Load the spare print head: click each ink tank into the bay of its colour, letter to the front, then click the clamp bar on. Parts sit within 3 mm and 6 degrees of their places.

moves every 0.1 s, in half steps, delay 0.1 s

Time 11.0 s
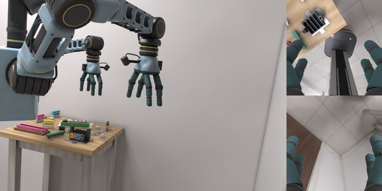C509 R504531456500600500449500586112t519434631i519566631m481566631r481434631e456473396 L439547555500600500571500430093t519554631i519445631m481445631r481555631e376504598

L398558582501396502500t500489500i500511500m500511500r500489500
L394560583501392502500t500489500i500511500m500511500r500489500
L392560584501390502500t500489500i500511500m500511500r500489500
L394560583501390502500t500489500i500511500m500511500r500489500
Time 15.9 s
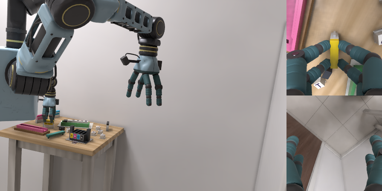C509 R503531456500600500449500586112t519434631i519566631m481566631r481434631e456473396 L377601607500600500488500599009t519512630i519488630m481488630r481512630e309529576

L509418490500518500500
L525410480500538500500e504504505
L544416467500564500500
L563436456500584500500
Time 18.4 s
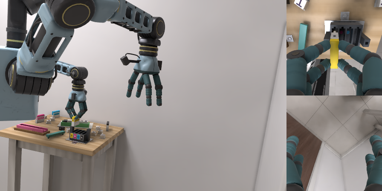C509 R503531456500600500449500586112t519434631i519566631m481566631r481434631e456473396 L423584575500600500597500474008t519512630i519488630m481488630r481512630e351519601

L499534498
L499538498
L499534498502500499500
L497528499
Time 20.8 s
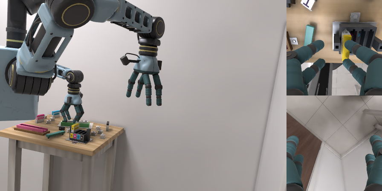C509 R503531456500600500449500586112t519434631i519566631m481566631r481434631e456473396 L417589576500600501597500474032t519524631i519476631m481476631r481524631e345521599

L499524498
L499528498
L497528499
L498530501r500501500
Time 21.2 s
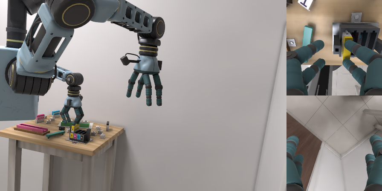C509 R503531456500600500449500586112t519434631i519566631m481566631r481434631e456473396 L417592576501600501597500474031t519523631i519476631m481476631r481523631e346522600

L496534501
hold
Lt500502501r500503501
Lt500503502r500504502
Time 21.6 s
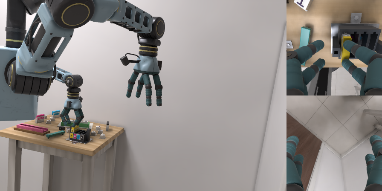C509 R503531456500600500449500586112t519434631i519566631m481566631r481434631e456473396 L418594576502600501597499474030t519522630i519476631m481476631r481521630e346522600

Lt500504502r500505502
hold
Lt500504502
L496512499t500505502r500506503
L496502499
L493488505499494504500r500506503
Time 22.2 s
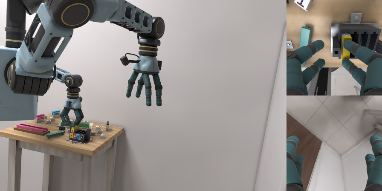C509 R503531456500600500449500586112t519434631i519566631m481566631r481434631e456473396 L417594576502600501597499474031t519523631i519476631m481476631r481523630e346522600

L491476512499486504500r500506502
L483466530499466504500
L467464556501440502500t500498499r500499499
L451472582501418502500r500497499
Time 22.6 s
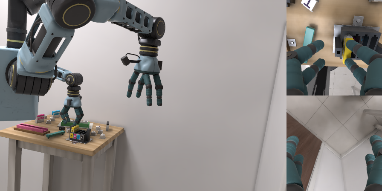C509 R504531456500600500449500586112t519434631i519566631m481566631r481434631e456473396 L416590579500600500599500486035t519527632i519476631m481476631r481528633e341522598

L441484602501404502500r500496499
L436492610501396502500r500497499
L435498615503394501500
L433500615503392501500t500499500e449512470
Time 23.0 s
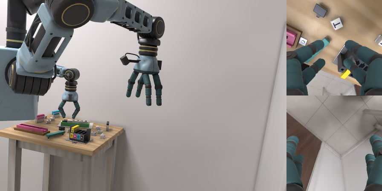C509 R503531456500600500449500586112t519434631i519566631m481566631r481434631e456473396 L406588596499600500592501539033t519525631i519476631m481476631r481525632e330523593

L433500615503392501500e461514474
L433500615503392501500
L433500615503392501500
L433500615503392501500
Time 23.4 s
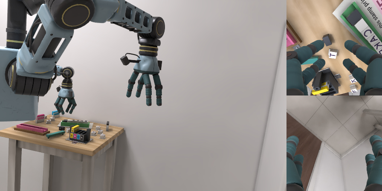C509 R503531456500600500449500586112t519434631i519566631m481566631r481434631e456473396 L396588615499600499552501585032t519524631i519476631m481476631r481524631e324525590

L434498617503392501500
L436498617503392501500
L436500617503392501500
L435500615503392501500
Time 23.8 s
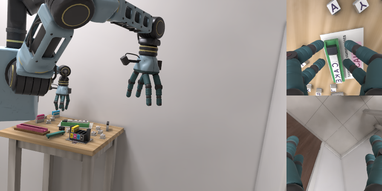C509 R503531456500600500449500586112t519434631i519566631m481566631r481434631e456473396 L385588634499600499493501600032t519524631i519476631m481476631r481524631e324524590

L433500615504392501500
L434504613504394501500
L439510609504398501500
L450518590504410501500
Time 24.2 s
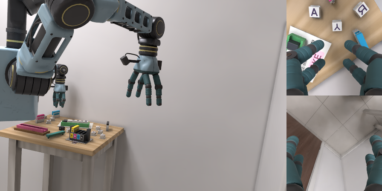C509 R503531456500600500449500586112t519434631i519566631m481566631r481434631e456473396 L374588653500600499437501578032t519524631i519476631m481476631r481524631e330523593

L464528564503430501500
L479526537503452501500
L489518517
hold
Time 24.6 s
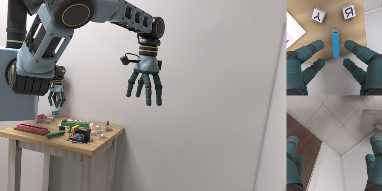C509 R503531457500600500449500586112t519434631i519566631m481566631r481434631e456473396 L368593664500600499412501548032t519524631i519476631m481476631r481524631e336523596

hold
hold
hold
L503516497
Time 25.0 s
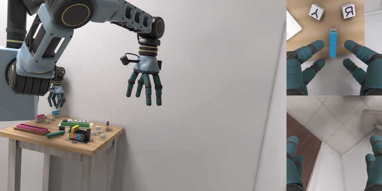C509 R503531456500600500449500586112t519434631i519566631m481566631r481434631e456473396 L368593664500600500411500546032t519524631i519476631m481476631r481524631e336523596

L503532497
L503546497
L499548498
L499534498502500499500
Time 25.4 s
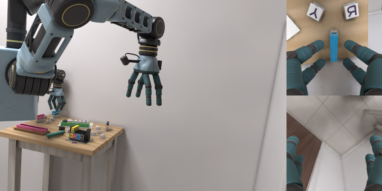C509 R503531456500600500449500586112t519434631i519566631m481566631r481434631e456473396 L369600664500600499411500546032t519524631i519476631m481476631r481524631e338524597

hold
L499504496
hold
hold
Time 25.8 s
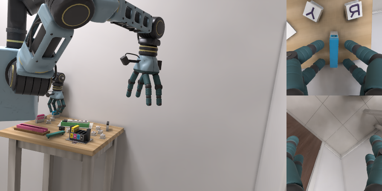C509 R503531456500600500449500586112t519434631i519566631m481566631r481434631e456473396 L368602664500600500411500546032t519524631i519476631m481476631r481524631e338525597

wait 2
Lt500494500i500505501m500505501r500494500
Lt500489500i500511501m500511501r500489500
Lt500492500i500508500m500508500r500492500
L499498498t500495498i500507498m500507498r500493498
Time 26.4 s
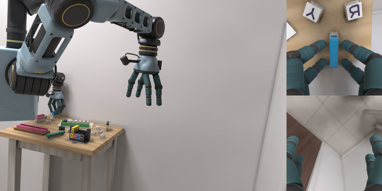C509 R503531456500600500449500586112t519434631i519566631m481566631r481434631e456473396 L368602664500600500411500546016t519515631i519483632m481483631r481516631e338525597

Lt500497500i500504500m500504500r500496500
Lt500495499i500507498m500507498r500494498
Lt500491497i500513495m500513495r500488495
Lt500488494i500519491m500519491r500482491
L499496498t500489495i500518492m500517492r500483492
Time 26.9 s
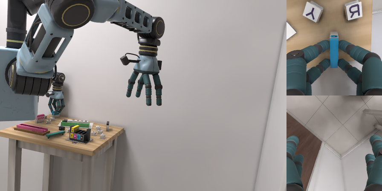C509 R503531456500600500449500586112t519434631i519566631m481566631r481434631e456473396 L368602664500600500411500546009t519512630i519487631m481487630r481513630e338525597

L499480498
L501458496500502500500
L503432490500512500500i500518492m500517492
L509416484500528500500
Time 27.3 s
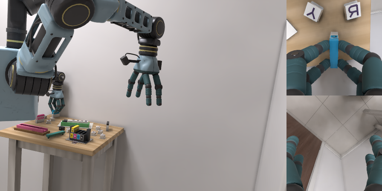C509 R503531457500600500449500586112t519434631i519566631m481566631r481434631e456473396 L369599664500600500412500547009t519512630i519487630m481487630r481512630e336524596

L515420476500554500500
L520434467500576500500
L526452459500592500500
L530464453500598500500
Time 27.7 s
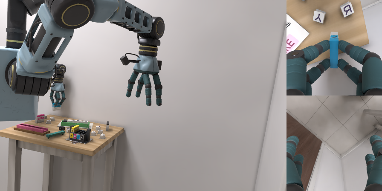C509 R503531456500600500449500586112t519434631i519566631m481566631r481434631e456473396 L371586660500600500430500572008t519512630i519487630m481487630r481512630e331523594

L534474447500602500500
L535482445500602500500
L537490442500602500500
L537494442498600501500
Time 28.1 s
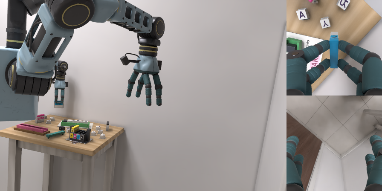C509 R503531456500600500449500586112t519434631i519566631m481566631r481434631e456473396 L377582652500600501481499598008t519512630i519487630m481487630r481512630e328523592

L537496442498600501500
L537496442498602501500e494504494
L537498442499602498500e496506495
L537498442499602498500e497504497
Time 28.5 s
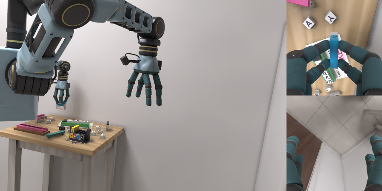C509 R503531456500600500449500586112t519434631i519566631m481566631r481434631e456473396 L383582643500600500538500592008t519512630i519487630m481487630r481512630e326523591

L537498444499600498500e499502498
L537498444500600500500e502500499
L537498442500602500500e504500501
L537498442500602500500e507500502
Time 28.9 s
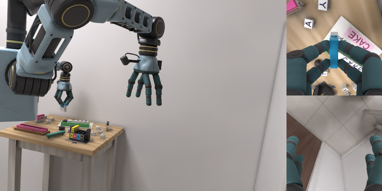C509 R503531456500600500449500586112t519434631i519566631m481566631r481434631e456473396 L389582634500600501583500556008t519512630i519487630m481487630r481512630e326523591

L537498442497602499500e508500504
L535500443497600499500e508500505
L535498445497600499500e511500507
L537498444500602500500
